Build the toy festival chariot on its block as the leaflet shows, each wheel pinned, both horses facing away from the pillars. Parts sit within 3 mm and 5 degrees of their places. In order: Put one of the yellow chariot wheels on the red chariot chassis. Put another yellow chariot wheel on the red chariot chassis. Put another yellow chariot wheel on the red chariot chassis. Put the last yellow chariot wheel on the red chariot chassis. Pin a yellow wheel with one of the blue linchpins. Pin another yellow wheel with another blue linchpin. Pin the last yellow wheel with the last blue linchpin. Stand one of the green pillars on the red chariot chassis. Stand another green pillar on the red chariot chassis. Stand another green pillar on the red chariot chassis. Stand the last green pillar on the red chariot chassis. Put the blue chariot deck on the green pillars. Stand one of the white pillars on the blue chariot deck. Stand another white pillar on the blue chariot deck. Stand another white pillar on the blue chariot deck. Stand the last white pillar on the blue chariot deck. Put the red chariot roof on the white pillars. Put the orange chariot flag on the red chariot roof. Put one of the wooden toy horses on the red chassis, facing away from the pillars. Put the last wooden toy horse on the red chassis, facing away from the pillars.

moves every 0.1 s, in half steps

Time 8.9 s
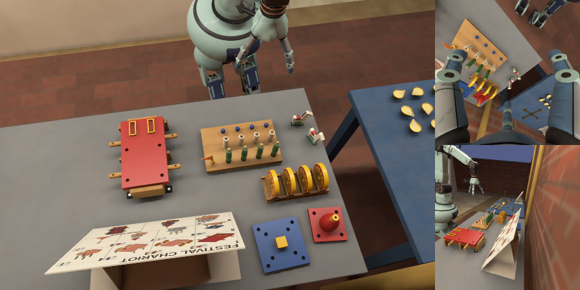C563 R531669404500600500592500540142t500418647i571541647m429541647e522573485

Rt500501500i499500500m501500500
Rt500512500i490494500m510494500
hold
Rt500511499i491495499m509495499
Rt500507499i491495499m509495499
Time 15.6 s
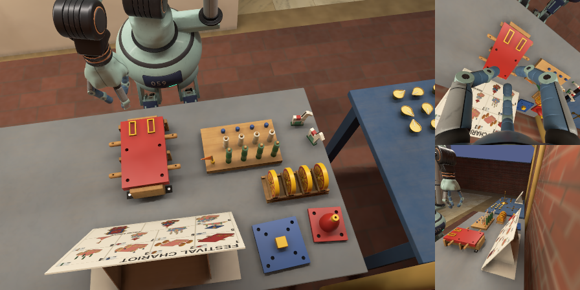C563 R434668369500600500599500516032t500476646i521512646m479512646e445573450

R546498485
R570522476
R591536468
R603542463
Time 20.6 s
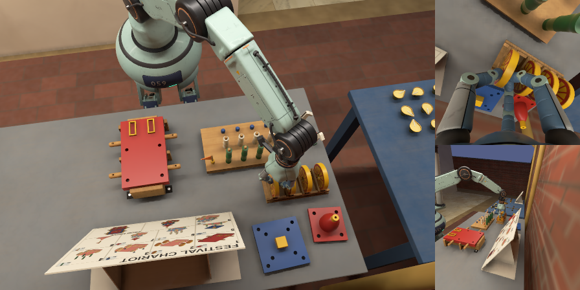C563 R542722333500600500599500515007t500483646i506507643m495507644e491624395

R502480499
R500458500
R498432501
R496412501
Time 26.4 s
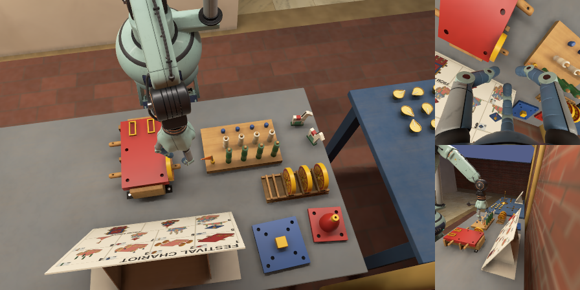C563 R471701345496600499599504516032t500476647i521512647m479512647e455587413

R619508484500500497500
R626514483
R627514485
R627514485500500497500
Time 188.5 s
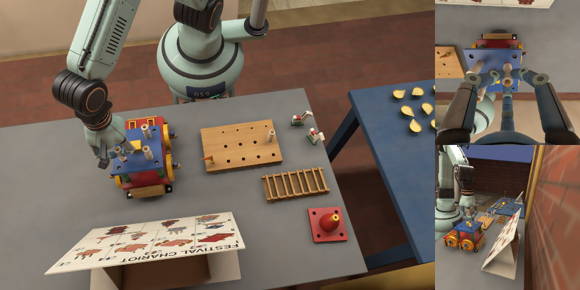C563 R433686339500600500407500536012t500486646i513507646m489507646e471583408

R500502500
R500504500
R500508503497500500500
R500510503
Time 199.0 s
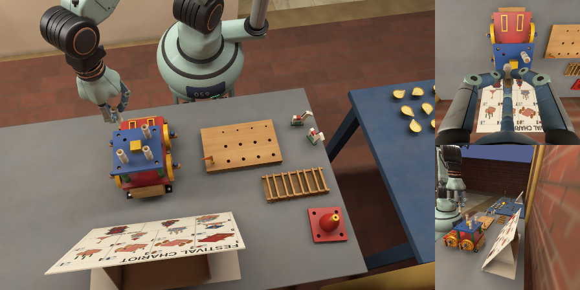C563 R432668357501600500593499463012t500487646i512507646m487508645e480576426

R479580496
R493590498
R500574500
R500548500
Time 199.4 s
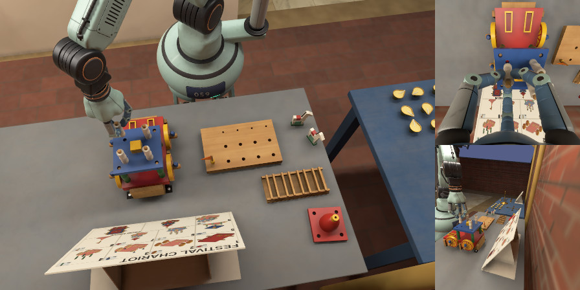C563 R431683356500600500593500464012t500487646i512507646m487508645e475578419

R500522500
R500506500
hold
hold
hold
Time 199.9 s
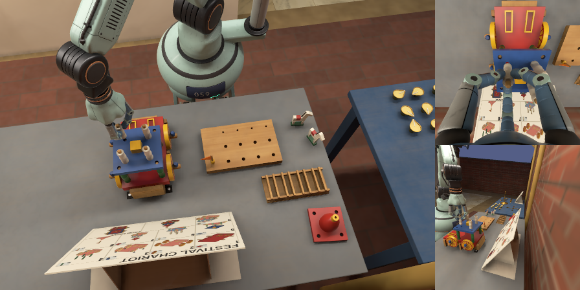C563 R431686356500600500593500464012t500487646i512507646m487508645e475578418

R497502500498500497500
R497506500
R498510501497500500500
R500510500
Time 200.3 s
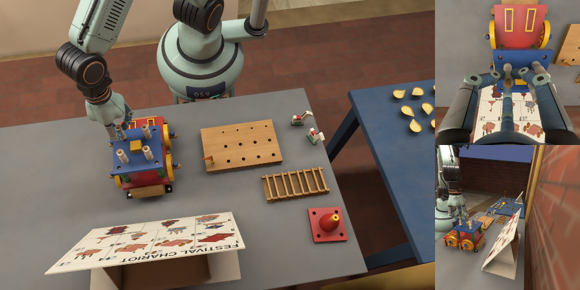C563 R430687356501600498593498464012t500487646i512507646m487508645e474579418

R500510500
R500510500
R500510500
R500510500
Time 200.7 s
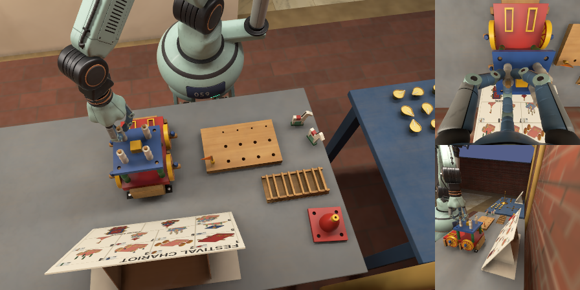C563 R430689356501600498593498464012t500487646i512507646m487508645e473579417

R500510500
R500508500
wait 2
R500500500
hold
Ri478486484m521487486
hold
Rt500511495i486491492m514492493
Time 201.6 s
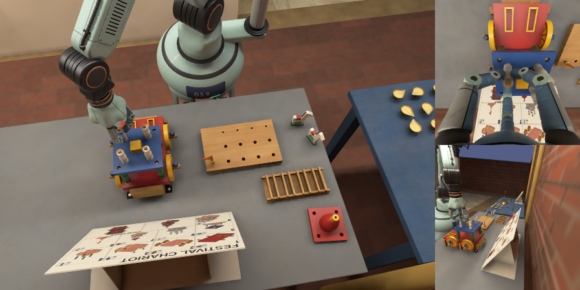C563 R430690356501600498593498464013t500486646i513508646m487508646e473579416

Rt500502499i497498499m503498499
Rt500498500i501501500m499501500
Rt500496500i503502500m497502500
Rt500494500i505503500m495503500
Rt500493500i506503500m494503500
Rt500495500i504502500m496502500
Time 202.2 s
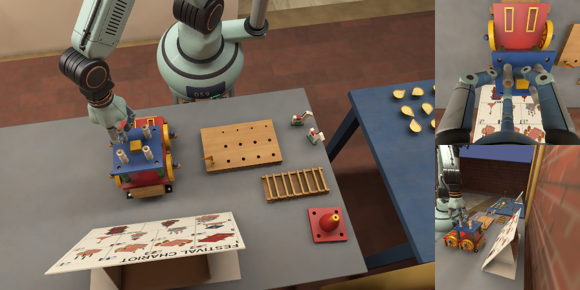C563 R430691356501600498593498464024t500480646i517510646m482511646e473579416

hold
hold
hold
R500480500
R502456499
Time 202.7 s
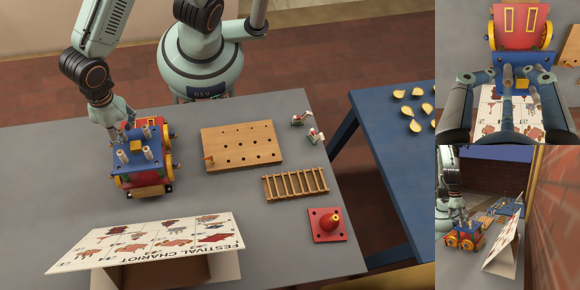C563 R430689356501600498593498464029t500478646i519511646m480512646e474579417

R506430498
R513420497
R537440486
R566470477502502499500
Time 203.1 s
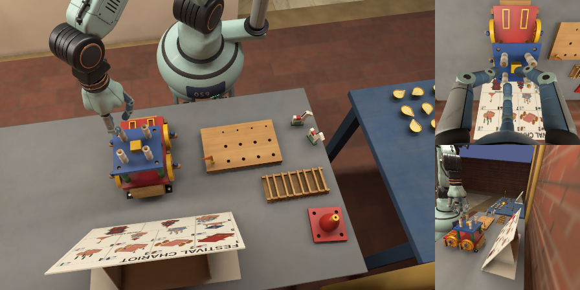C563 R434674355501600497593498464029t500477646i519511646m480512646e478576423

R591502468
R607522463502502499500
R613530460
R616532461499502498500
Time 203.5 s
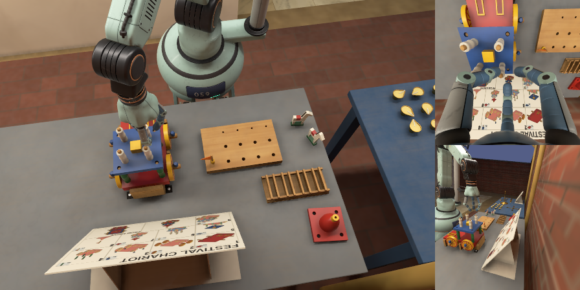C563 R457677347500600499593499463029t500477646i519511646m480512646e482576423

R616534461499502498500
R618532460502502499500
R618532460
R615532459499502498500
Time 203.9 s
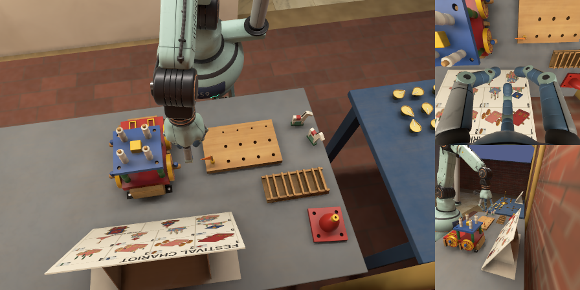C563 R479683339500600499592500461029t500477646i519511646m480512646e486579415

R618534460499504498500
R619532458
R618532457
R617534458500502497500
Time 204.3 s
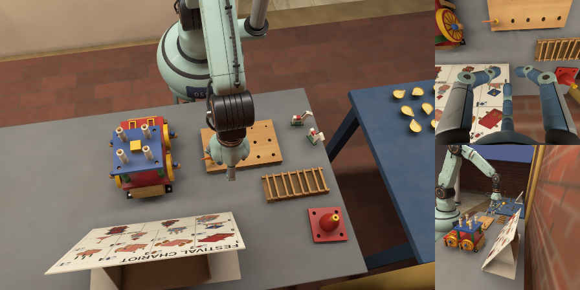C563 R508691329500600499592500460029t500477646i519511646m480512646e493585404

R615532459
R618532457499502498500
R618534457499502498500
R619534458499502498500
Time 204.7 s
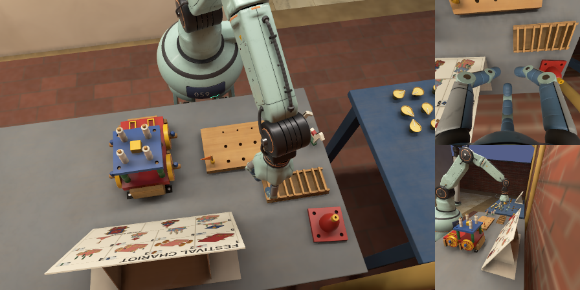C563 R534697321500600500591500458029t500477646i519511646m480512646e504594392

R619534458499502498500
R617532458499502498500
R617534458499502498500
R617534458499502498500
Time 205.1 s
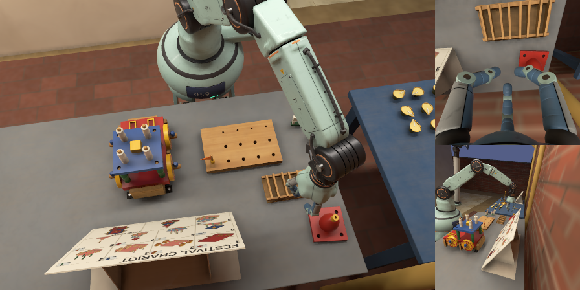C563 R556703313500600500590500457029t500477646i519511646m480512646e518610382

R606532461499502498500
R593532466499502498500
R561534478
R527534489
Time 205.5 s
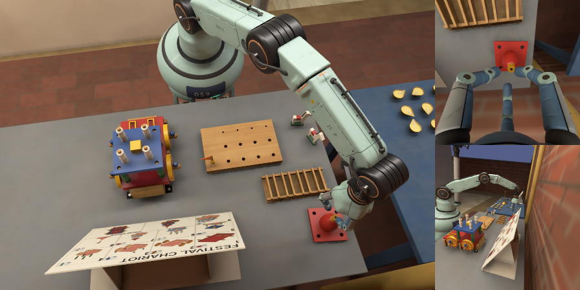C563 R579711305499600500589501455029t500477646i519511646m480512646e531631376

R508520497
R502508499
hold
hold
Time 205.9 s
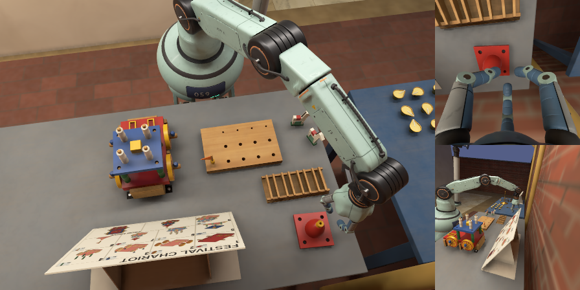C563 R580714305500600500590500455029t500477646i519511646m480512646e531633375

hold
R487500493
R473500488500498500500
R462500484
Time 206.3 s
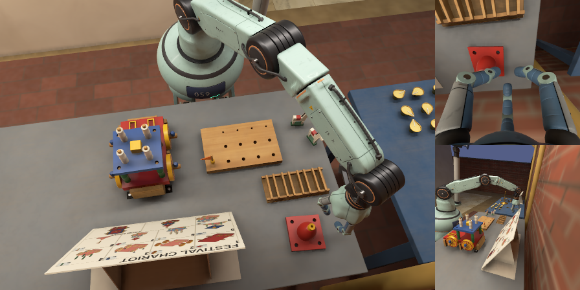C563 R577714303500600499590500456029t500477646i519511646m480512646e530632375

R458500482503496500500
R464500483
R473502488500498500500
R485502494
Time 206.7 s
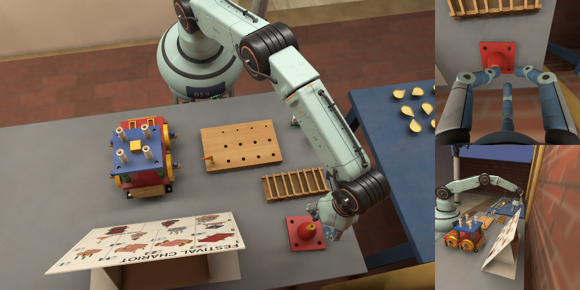C563 R570714300500600501591500458029t500477646i519511646m480512646e526632373

hold
hold
hold
R488500497
R475500491
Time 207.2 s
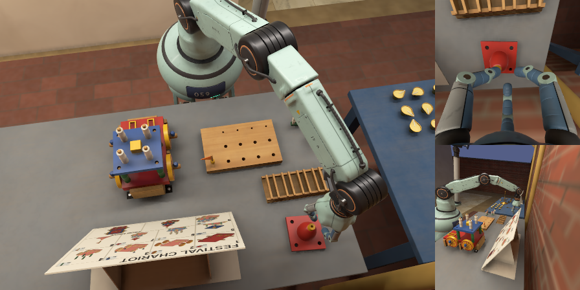C563 R569714300500600500591500458029t500478646i519511646m480512646e525631373

R471498489500502500500
R475498491
R486500495
hold
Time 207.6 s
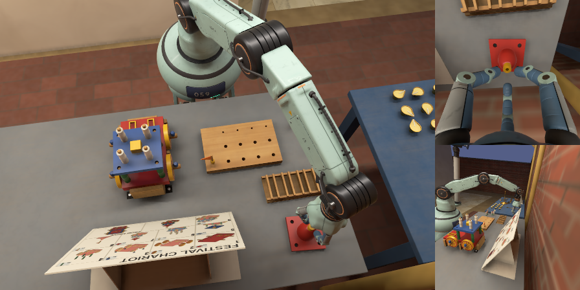C563 R563714298500600500590500457029t500477646i519511646m480512646e523630372

hold
hold
R500516500
R500534500
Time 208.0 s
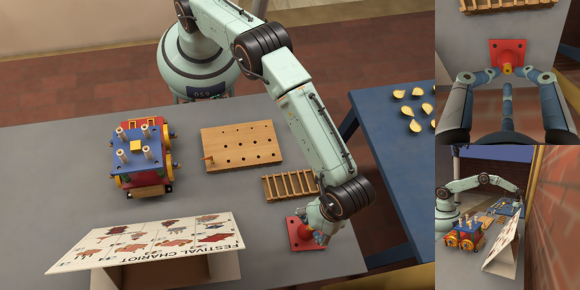C563 R563716298500600500590500457029t500477646i519511646m480512646e523630372

R500538500
R500532500
R500518500
R500506500
